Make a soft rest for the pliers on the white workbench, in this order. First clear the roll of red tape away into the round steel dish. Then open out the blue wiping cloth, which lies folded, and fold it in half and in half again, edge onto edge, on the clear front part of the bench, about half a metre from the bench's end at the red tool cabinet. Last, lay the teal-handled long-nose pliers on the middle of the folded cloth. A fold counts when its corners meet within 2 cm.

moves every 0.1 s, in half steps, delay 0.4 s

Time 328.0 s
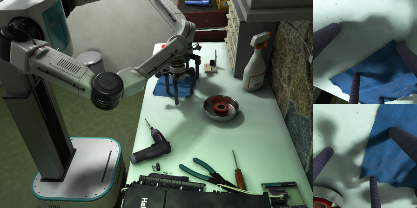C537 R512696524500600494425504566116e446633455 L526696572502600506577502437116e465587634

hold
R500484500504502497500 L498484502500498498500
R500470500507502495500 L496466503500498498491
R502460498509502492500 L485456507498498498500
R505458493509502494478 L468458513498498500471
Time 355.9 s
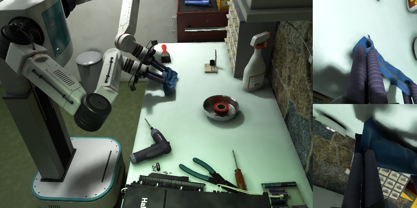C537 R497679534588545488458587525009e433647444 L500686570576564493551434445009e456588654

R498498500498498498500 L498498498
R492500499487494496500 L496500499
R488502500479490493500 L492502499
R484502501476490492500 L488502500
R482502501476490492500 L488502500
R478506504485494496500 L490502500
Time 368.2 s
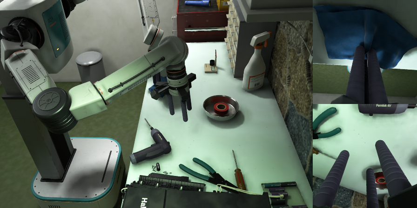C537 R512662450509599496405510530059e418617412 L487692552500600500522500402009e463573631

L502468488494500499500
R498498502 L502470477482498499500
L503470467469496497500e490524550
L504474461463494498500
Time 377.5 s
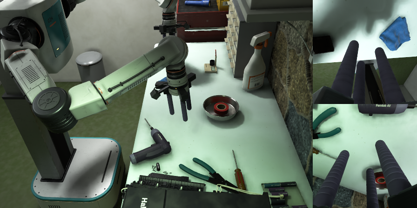C537 R512662451509599495405510530059e418618412 L506669588498598479522480405038e441587673

hold
R515504483498496498500
R535510464497494494500
R548516449494492491500
R559518438492490491500
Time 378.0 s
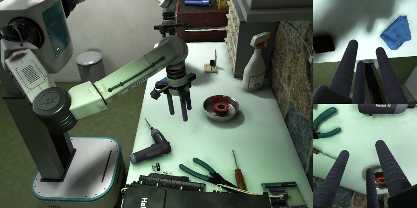C537 R512662451509599495405510530059e418618412 L506669588498598479522480404041e441587672

R564518433492490489500
R566518432492490489500
R564520433492488489500 L498498500
R566520432492488487500e527514528
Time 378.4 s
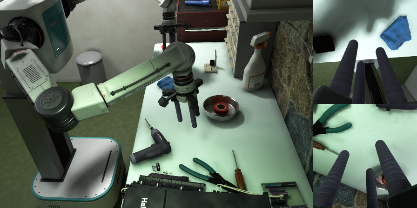C537 R522665440514599492404516523059e421618414 L506669588498598479522480404041e441587672

R566520432492490487500e532514533
R564520435492490489500e535508537
R561516437492490489500
R554514444492490489500
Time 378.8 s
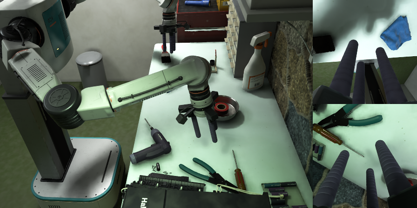C537 R537670425522597489404524514059e425619418 L506669588498598479522480404041e441587672

R540508459492494491500
R524504474495496493500
R512500488
hold
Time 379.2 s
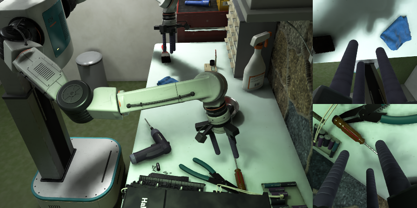C537 R550675411529595487405530505059e433620426 L506669588498598479522480404041e441587672

hold
hold
hold
hold
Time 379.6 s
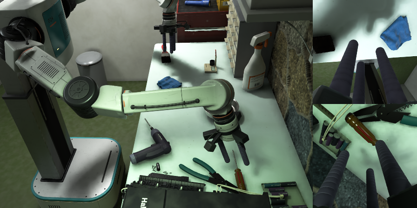C537 R554676408532594485406533503059e435619428 L506669588498598479522480404041e441587672

hold
R496496499
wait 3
R498520488499498494500
R498542476496496488500e484522490
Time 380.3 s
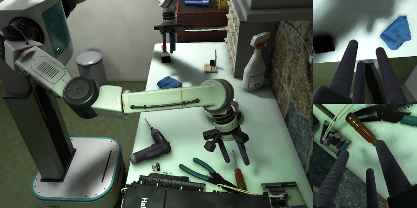C537 R554675407532593485406533503059e435619428 L506669588498598479522480404041e441587672

R499556472496496488500
R504552475496498490500
R510548486
R513538494499500496485
R506522497500500498500
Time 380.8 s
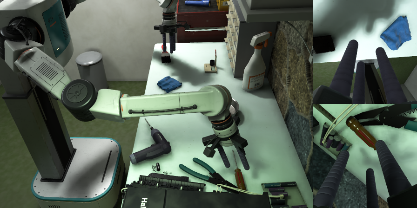C537 R554682404537591484407538500059e432623426 L506669588498598479522480404041e441587672

R492510499500500500473
hold
R494498499
hold
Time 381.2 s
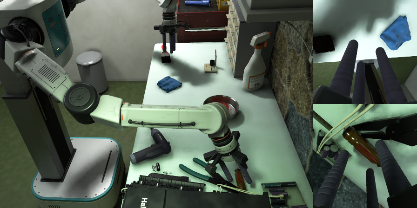C537 R557692401540590484409541500048e434626430 L506669588498598479522480404041e441587672

R498500502500500500494
hold
hold
R501488504
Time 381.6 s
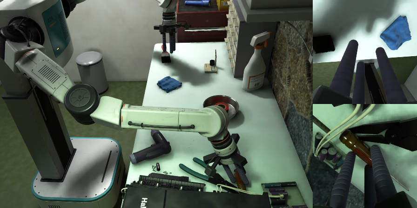C537 R556693400540590484409541500035e433626429 L506669588498598479522480404041e441587672

R505480507
R513482516
R518490523
R523496527
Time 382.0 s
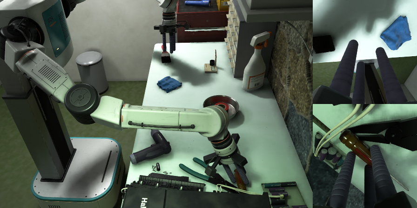C537 R556693401540590484409541500035e434626430 L506669588498598479522480404041e441587672

R520500523
R513506518
R506512509500500498523
R499504504
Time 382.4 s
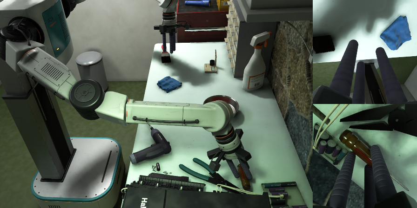C537 R561691405540590484409541500035e439624435 L506669588498598479522480404041e441587672

R494490503500500500500
R483472505501500506500
R467458510504500513513
R444452515510500521500
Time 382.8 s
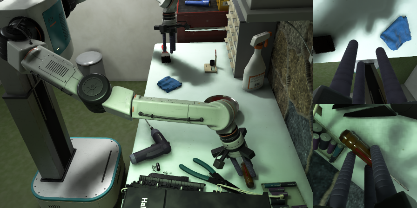C537 R563693407541590484409541500044e441624439 L506669588498598479522480404041e441587672

R420456517512500526520
R401468516513498530500
R393478516513498530521
R393484516511500529500
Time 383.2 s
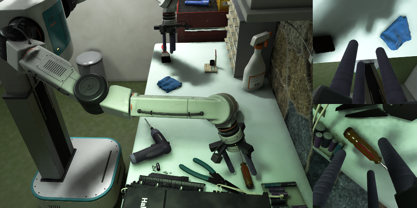C537 R557686409532594487405533501071e439620433 L506669588498598479522480404041e441587672

R401486516511500527510e470496468
R421488513510500523500
R445492509509500517500
R471494507
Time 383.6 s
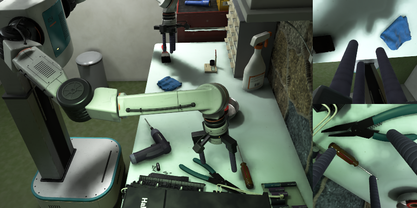C537 R536681412512599494401512502108e429617421 L506669588498598479522480404041e441587672

hold
R496498503500500502500
hold
R498500498
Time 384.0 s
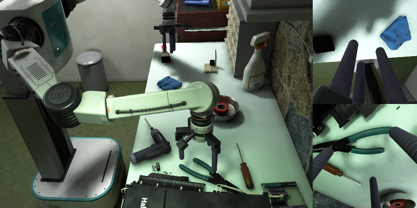C537 R524679414501600500400501503116e424617416 L506669588498598479522480404041e441587672

R497516492
R494534487500502500496
R493548485500504500500
R496554487
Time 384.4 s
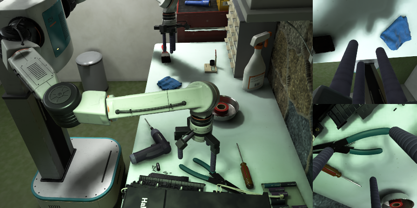C537 R523679414500600500400500503116e424617417 L506669588498598479522480404041e442587672

R497550494500502500500
R496540499500502500494
R498526500
R498518500
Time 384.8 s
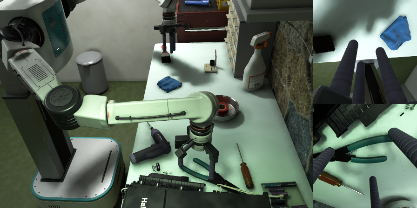C537 R523689411500600500400500504112e424620418 L506669588498598479522480404041e441587672

hold
R496502503
hold
hold
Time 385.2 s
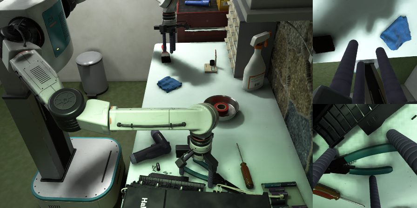C537 R523697411500600500400500505106e425623419 L506669588498598479522480404041e441587672

R496502503500498500490
R498502502500498500490
R498502500500500500478
hold
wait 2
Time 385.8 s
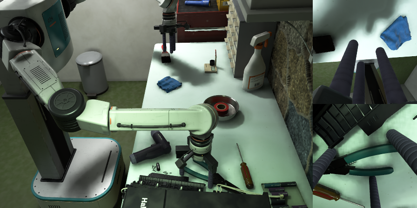C537 R523697411500600500400500505106e425623419 L506669588498598479522480404041e442587672

hold
hold
R496502501500500500490
R496502501500500500490
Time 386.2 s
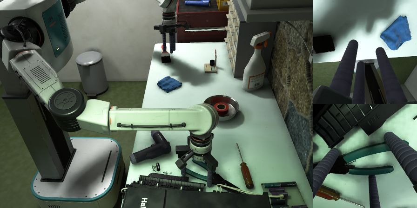C537 R523697411500600500400500505085e425623419 L506669588498598479522480404041e442587672

R498502500500500500489
hold
hold
hold
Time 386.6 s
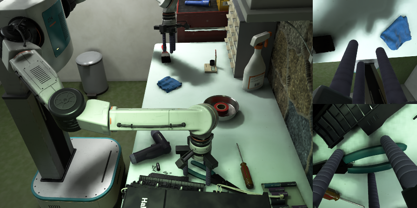C537 R523697411500600500400500505075e425623419 L506669588498598479522480404041e442587672

R498502500500500500492
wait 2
R489492508 L500484524504500499500
R481480517 L500470549508500499500
R472470525 L498460563508500499500
R467464532 L495456570510500498500
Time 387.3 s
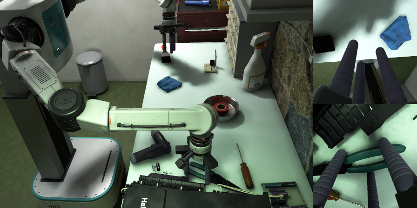C537 R523697411500600500400500505071e425623419 L506669588498598479522480404041e442587672

R468466540500502500500 L498456573512500498500
R475466547500504500500 L500458571510500500500e478492516
R482462562500510500500 L502458573510500500500e482498513
R487458579502516500500 L502458573512500500500
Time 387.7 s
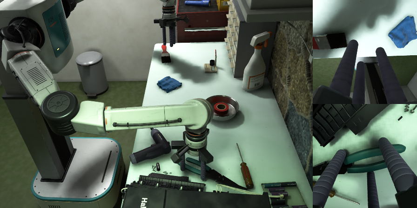C537 R517692416500600500400500505071e419622414 L506661600499599485522486403041e435584677

R488456587502518500500e512502508 L502456571512500500500
R490456589500518500500e519506515 L499458567510500500500
R489464593500518500500 L499466557508500499500
R490470597500518500500 L499474541508500499500
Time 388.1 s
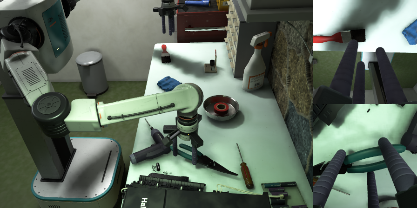C537 R513685429500600500401500513071e416621412 L507652616500600493522493403041e429582682

R489482605500518500500 L498486523
R488490611500520500500 L499494506
R487496614502520500500
R488498613502520500500 L498498498
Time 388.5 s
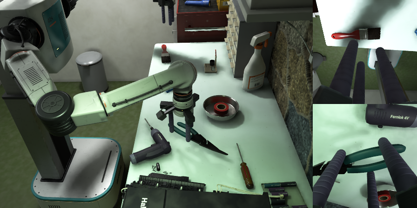C537 R511677450500600500404500527071e419622414 L507644628500600499522499402041e425581684

R487500614500520500500
R487498614500520500500e542528556
R487498614502520500500
R487498614502520498500
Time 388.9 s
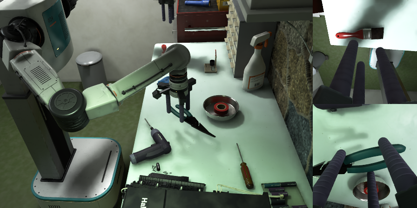C537 R509676475500600500409500542071e427625422 L507644629500600500522500402041e425580684

R488498611500520498500
R486498612500520500500
R487500614500522500500
R488502611502520498500
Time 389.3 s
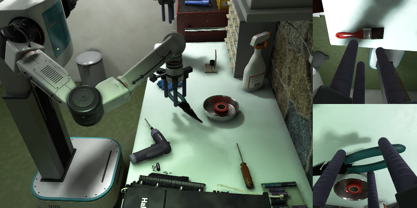C537 R507677500500600500417500555071e436630434 L507644629500600500522500402041e425580684

R489506603502518498500
R487510595500518500500
R488512589500518500500
R490516585502516498500
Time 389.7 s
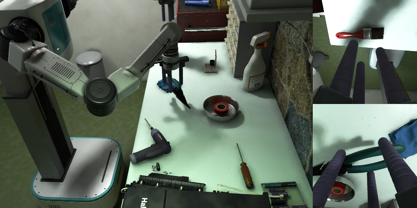C537 R504677525500600500427500568071e444634450 L507644629500600500522500402041e425580684

R489520581502516498500
R490520577500514498500
R492514564500512498500
R494510548502508500500
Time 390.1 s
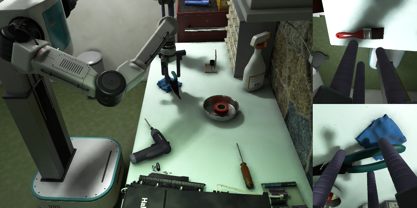C537 R502681546500600500437500578071e448637467 L507644629500600500522500402041e425580684

R494504523502504500500
hold
hold
hold
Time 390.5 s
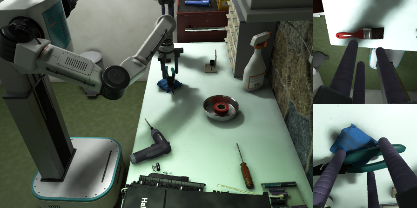C537 R501685561500600500444500583071e448640479 L507644630500600500522500402041e425580684

hold
hold
R500496498
R499496496
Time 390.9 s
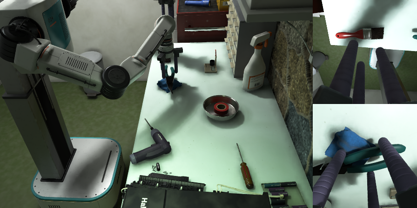C537 R501685561500600501445499583071e448641480 L507644629500600500522500402041e425580684

hold
hold
hold
R497508507498508500500
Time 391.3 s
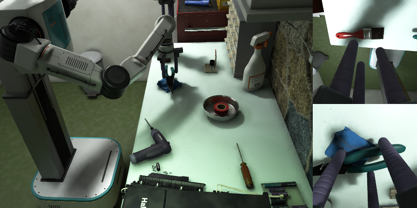C537 R501685561500600500445499583071e448641480 L507644629500600500522500402041e425580684

R494520513498514500500
R494522513500514498500
R495520509500512498500
R497518505
R498514500
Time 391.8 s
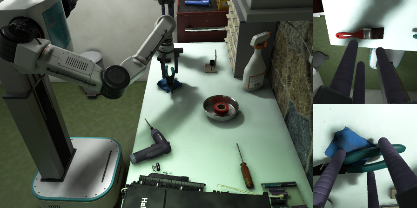C537 R501687562499600500448500586071e448642482 L507644629500600500522500402041e425580684

R498512498
R498512498
R498506498
R498500498
